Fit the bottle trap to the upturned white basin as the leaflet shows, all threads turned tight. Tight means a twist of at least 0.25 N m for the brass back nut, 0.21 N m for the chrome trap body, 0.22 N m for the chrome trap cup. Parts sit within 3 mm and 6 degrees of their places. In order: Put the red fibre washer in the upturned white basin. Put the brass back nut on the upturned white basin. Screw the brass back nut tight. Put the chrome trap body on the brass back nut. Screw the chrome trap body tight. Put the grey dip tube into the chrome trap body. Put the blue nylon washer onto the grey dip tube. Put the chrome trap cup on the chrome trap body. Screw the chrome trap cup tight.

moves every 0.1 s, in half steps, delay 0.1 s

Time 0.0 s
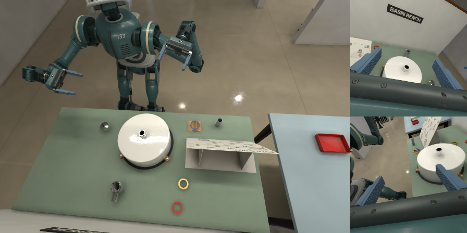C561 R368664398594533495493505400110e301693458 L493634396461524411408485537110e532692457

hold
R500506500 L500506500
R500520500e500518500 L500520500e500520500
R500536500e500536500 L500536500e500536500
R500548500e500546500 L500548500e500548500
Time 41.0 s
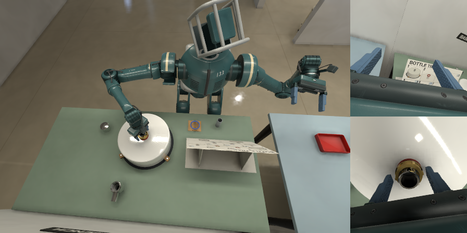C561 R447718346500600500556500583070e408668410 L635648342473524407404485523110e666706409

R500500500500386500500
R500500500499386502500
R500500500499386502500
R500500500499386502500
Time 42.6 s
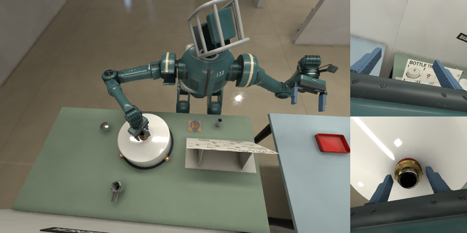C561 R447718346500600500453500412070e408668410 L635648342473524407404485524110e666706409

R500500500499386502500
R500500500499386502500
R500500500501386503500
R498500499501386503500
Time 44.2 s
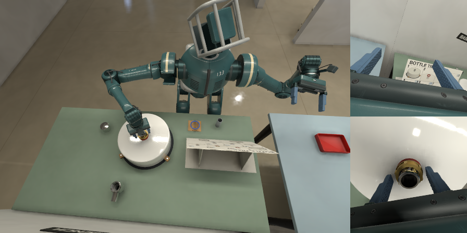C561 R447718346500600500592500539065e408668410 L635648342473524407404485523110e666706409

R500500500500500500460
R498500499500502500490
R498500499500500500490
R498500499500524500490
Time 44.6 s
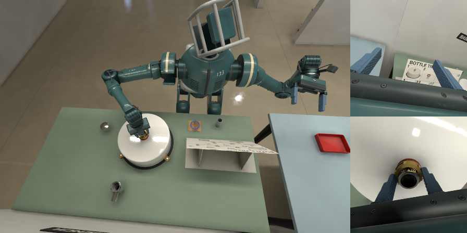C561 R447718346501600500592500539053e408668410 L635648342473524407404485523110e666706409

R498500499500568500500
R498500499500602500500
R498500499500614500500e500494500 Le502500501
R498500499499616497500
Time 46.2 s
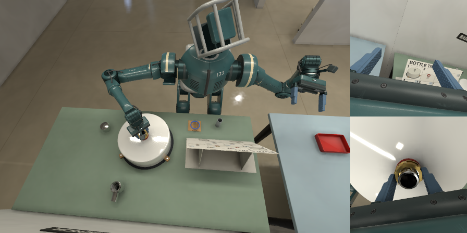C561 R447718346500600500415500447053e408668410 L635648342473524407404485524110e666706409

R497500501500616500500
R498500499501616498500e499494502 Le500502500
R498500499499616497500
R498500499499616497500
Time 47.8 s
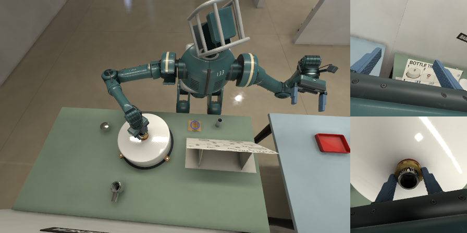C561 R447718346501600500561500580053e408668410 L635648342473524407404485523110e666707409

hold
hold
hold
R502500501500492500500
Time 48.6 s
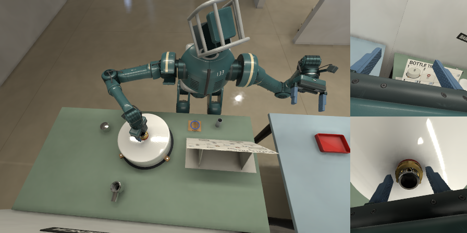C561 R447718346500600500523500597070e408668410 L635648342473524407404485523110e666706409

R500500500499386502500e499494502 Le502500501
R500500500499386502500
R500498500500386500500
R500502500502386501500
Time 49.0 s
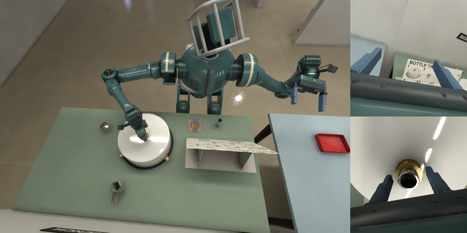C561 R447718346500600499445501584070e408668410 L635648342473524407404485523110e666706409

R500500500499384502500
R500500500499384502500
R499500502499386502500
R500500500499386502500
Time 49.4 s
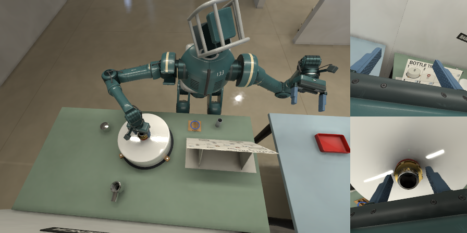C561 R447719346500600500401500516070e408668410 L635648342473524407404485524110e666706409

R500500500499384502500e500494500 Le502500501
R500500500502386501500
R500498500502388501500
R500500500500386500500
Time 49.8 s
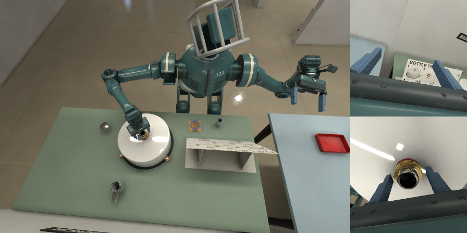C561 R447718346500600500421500439070e408668410 L635648342473524407404485523110e666706409

R500500500499384502500
R500500500499384502500
R500500500499386502500
R500502500502386501500
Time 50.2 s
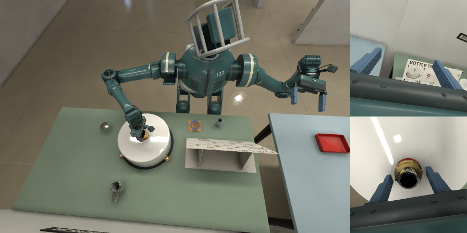C561 R447718346500600499492500400070e408668410 L635648342473524407404485523110e666706409

R500500500502388501500
R500500500499386502500e500494500 Le500502500
R500500500499386502500
R500500500499386502500
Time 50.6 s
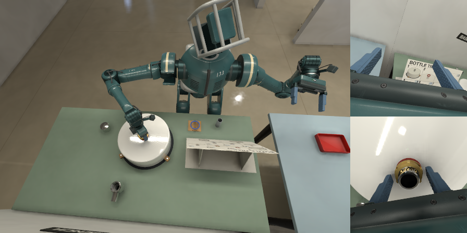C561 R447719346500600499567500426070e408668410 L635648342473524407404485524110e666706409

R500500500502386501500
R500500500502386501500
R500500500499384502500
R500500500499394502500
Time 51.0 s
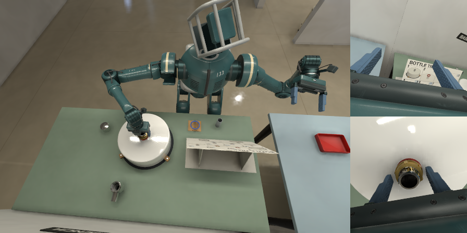C561 R447719346500600500600500499070e408668410 L635648342473524407404485523110e666706409

R500500500500432500500
R500500500500474500500
R500500500500496500500
R500500500500500500460
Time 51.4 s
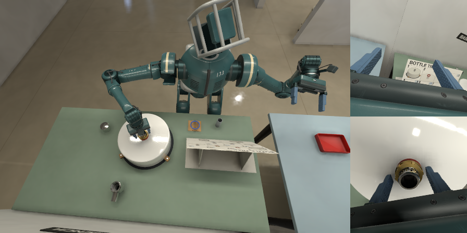C561 R447719346500600500592500539070e408669410 L635648342473524407404485523110e666706409

R500500500500500500460
R500500500500500500460
R500500500500500500460
R498500499500502500490
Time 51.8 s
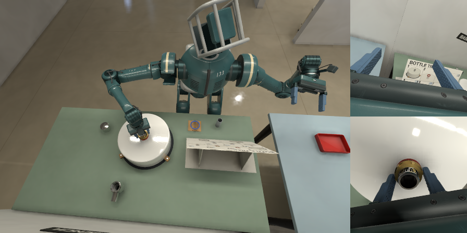C561 R447719346501600500592500539059e408669410 L635648342473524407404485523110e666706409

R498500499500502500490
R498500499500508500490
R498500499500546500500
R498500499500588500500e500492500 Le500502500
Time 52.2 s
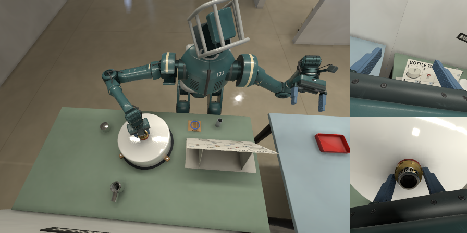C561 R447719346501600500594500534058e408669410 L635648342473524407404485523110e666706409

R498500499500610500500
R498500499501616498500
R498500499501616498500
R498500499499616497500
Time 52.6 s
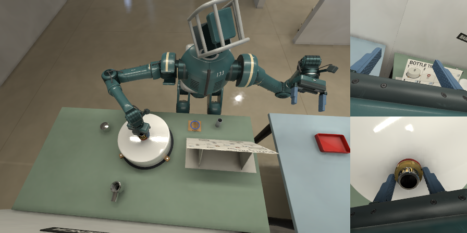C561 R447719346500600500591500459058e408668410 L635648342473524407404485523110e666706409

R498500499498616499500
R498500499498616499500
R498500499499616497500
R498500499498616499500
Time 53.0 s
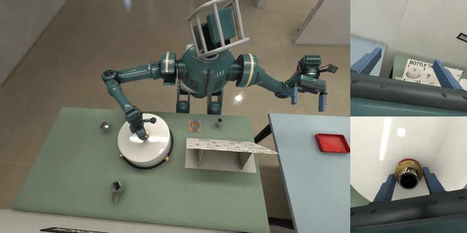C561 R447719346500600501532501405058e408668410 L635648342473524407404485523110e666706409

R498500499498618499500e500494504 Le500502500
R498500499498618499500
R498500499498616499500
R498500499498616499500
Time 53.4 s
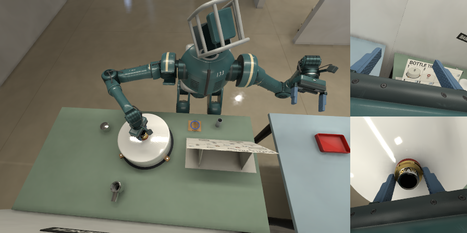C561 R447719346501600501452501412058e408668410 L635648342473524407404485523110e666706409

R498500499498614499500
R498500499500614500500
R498500499500616500500
R498500499500616500500
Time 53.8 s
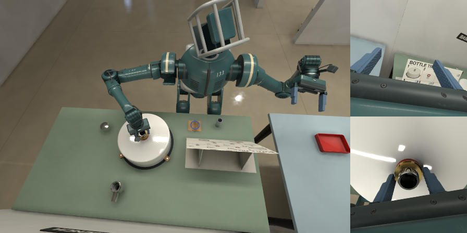C561 R447719346500600500403500475058e408668410 L635648342473524407404485524110e666706409

R498500499498616499500e499494502 Le500502500
R498500499498616499500
R498500499499614497500
R498500499499616497500
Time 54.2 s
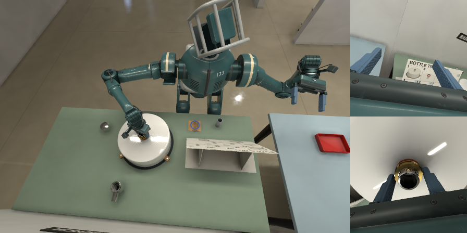C561 R447719346500600500416500554058e408668410 L635648342473524407404485523110e666706409

R498500499499616497500
R498500499499616497500
R498500499498614499500
R498500499498616499500
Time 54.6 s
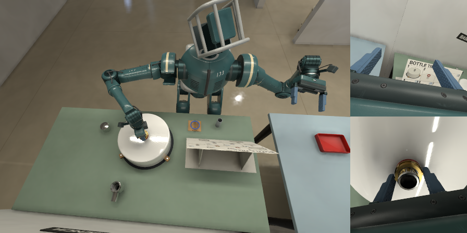C561 R447719346500600501482500598058e408668410 L635648342473524407404485523110e666706409

R498500499498616499500e498494504 Le500502500
R498500499498610499500
R498500499498570499500
R498500499498528499500
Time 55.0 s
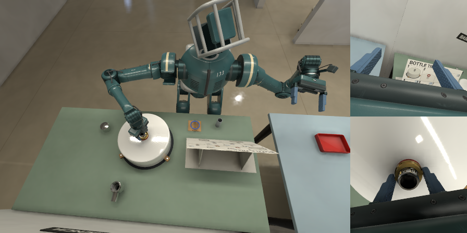C561 R447719346500600500556500583058e408668410 L635648342473524407404485523110e666706409

hold
hold
R498500499499500502512
hold
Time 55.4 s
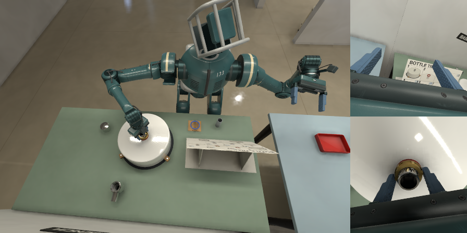C561 R447719346501600500561500580058e408668410 L635648342473524407404485523110e666706409

hold
hold
R500500500500492500500
R500500500500454500500
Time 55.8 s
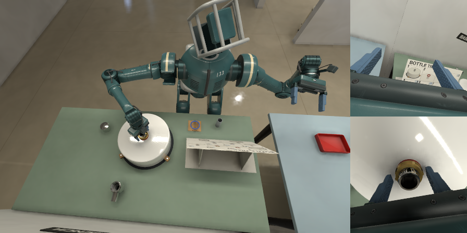C561 R447719346500600500560500580070e408668410 L635648342473524407404485523110e666706409

R500500500500414500500
R500500500500392500500
R500500500499388502500
R500500500499384502500
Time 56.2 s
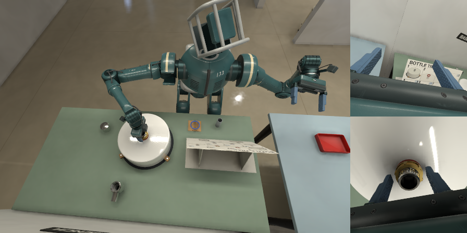C561 R447719346501600500503500600070e408668410 L635648342473524407404485523110e666706409

R502500501501386503500
R500500500501386503500e500494500 Le500502500
R500500500499386502500
R500500500500384500500
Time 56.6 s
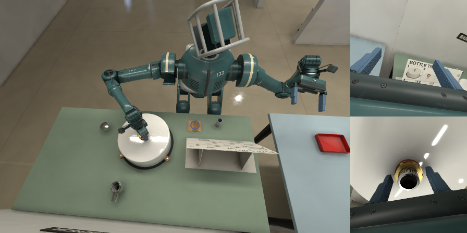C561 R447719346500600500429500570070e408668410 L635648342473524407404485523110e666706409

R500500500500386500500
R500500500499386502500
R500500500499386502500
R500500500499388502500
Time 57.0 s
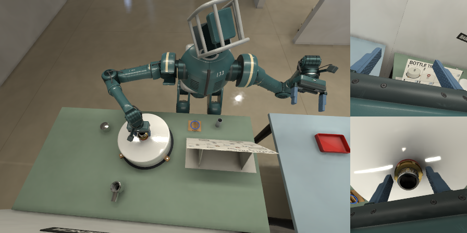C561 R447719346500600500400500495070e408668410 L635648342473524407404485523110e666706409

R500500500501386503500
R500500500501384503500e500494500 Le500502500
R500500500500386500500
R500500500500388500500
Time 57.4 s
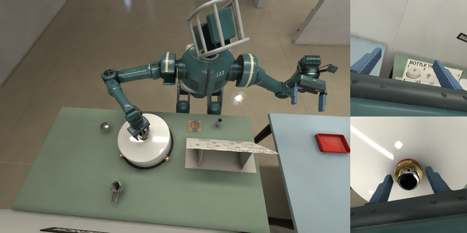C561 R447719346500600500435500424070e408668410 L635648342473524407404485524110e666706409

R500500500500386500500
R500500500501384503500
R500500500501386503500
R500500500499386502500
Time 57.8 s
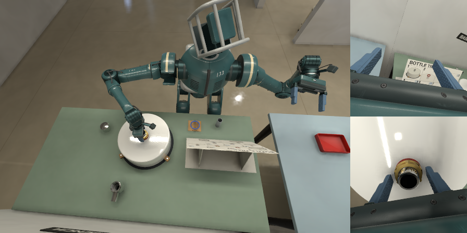C561 R447719346500600500512500401070e408668410 L635648342473524407404485523110e666706409

R500500500500386500500
R500500500500386500500e498496499
R500500500501386503500
R500500500499386502500
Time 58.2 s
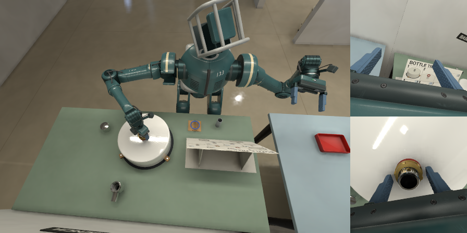C561 R447719346501600500581499441070e408668410 L635648342473524407404485524110e666706409

R500500500499384502500
R498500499499386502500
R500500500501394503500
R500500500502430501500
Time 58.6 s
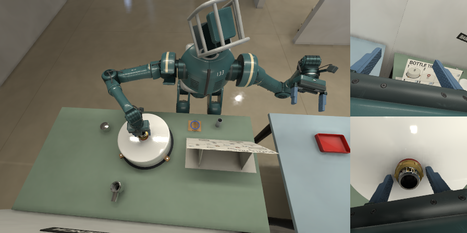C561 R447719346500600499598500518070e408669411 L635648342473524407404485523110e666706409

hold
hold
R500500500500500500460
R500500500500500500460
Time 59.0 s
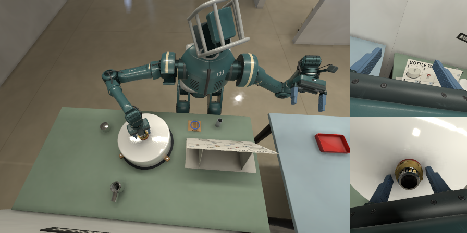C561 R447719346500600500592500539070e408669410 L635648342473524407404485523110e666706409

R500500500500500500460
R500500500500500500460
R498500499500502500490
R498500499500502500490
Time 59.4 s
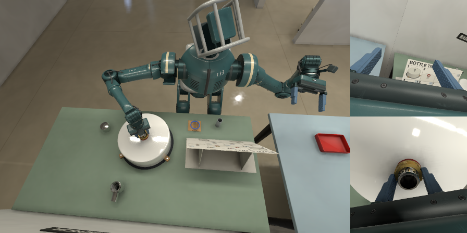C561 R447719346501600500592499539053e408669410 L635648342473524407404485523110e666706409

R498500499500500500490
hold
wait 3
R498500499500546500500
R498500499500592500500e499494502 Le502500501
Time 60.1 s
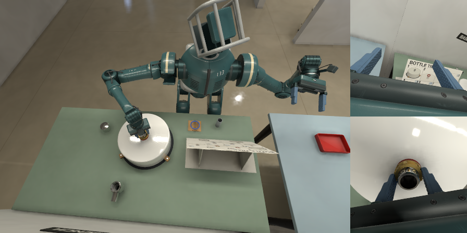C561 R447719346501600500593500536053e408669410 L635648342473524407404485523110e666706409

R498500499500612500500
R498500499498616499500
R498500499498616499500
R498500499499616497500
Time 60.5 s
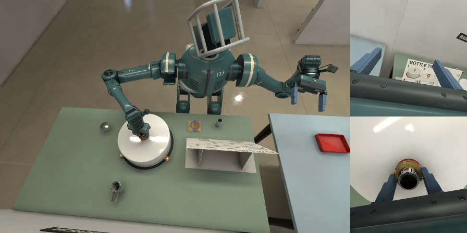C561 R447719346500600500591500459053e408668410 L635648342473524407404485524110e666706409

R498500499499616497500
R500500500499618497500
R500500500498618499500e498494504 Le501500498
R500500500498616499500
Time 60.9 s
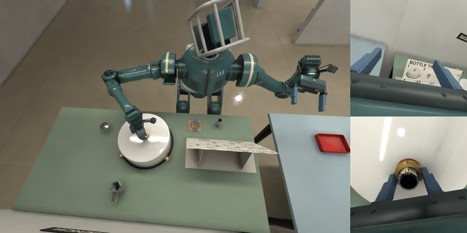C561 R447719346500600500531500405053e408669410 L635648342473524407404485523110e666706409

R498500499498614499500
R498500499498616499500
R498500499498614499500
R498500499498614499500
